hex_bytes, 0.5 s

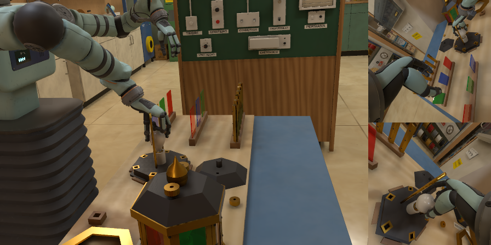R -105 374 905, 0 100 0, 93 0 -38, 18, tips -4 18 105, 30 59 105, 5 37 60. L -70 203 1240, 0 100 -1, -64 1 77, 42, tips 12 -12 105, 17 -67 106, 3 -66 105. Base. Camera 491, -3 35 94, 100 8 0

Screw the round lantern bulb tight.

800800800800800800EA886A7DA7FB7B581C7FF8008008008008008008008008007B4800800800800800800800800800800800800
